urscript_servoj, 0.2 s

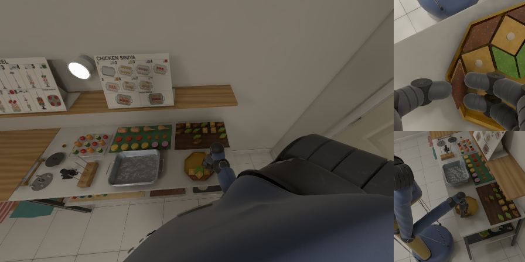R joints -22 -1 8 129 10 -107 -55, 391 -313 55, 0 1 -100, 79 61 0, 15, tips 0 -21 159, 15 16 160, -15 17 160. Torso joints 930. Base. Head -29 52. Camera 117 -41 949, 55 -30 -78, -48 -88 0
servoj([-0.3923, -0.0123, 0.1436, 2.2437, 0.1731, -1.8588, -0.9653])
rq_move(230)
set_thumb([0.000, -0.021, 0.159])
set_index([0.015, 0.016, 0.160])
set_middle([-0.015, 0.017, 0.160])
set_torso([0.930])
set_base([0.000, 0.000, 0.0000])
set_head([-0.5002, 0.8996])

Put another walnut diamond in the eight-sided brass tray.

servoj([-0.3975, -0.0181, 0.1454, 2.2238, 0.1738, -1.8315, -0.9713])
rq_move(255)
set_thumb([0.000, -0.016, 0.157])
set_index([0.015, 0.013, 0.159])
set_middle([-0.015, 0.012, 0.158])
set_base([0.000, 0.000, -0.0001])
set_head([-0.4984, 0.8998])
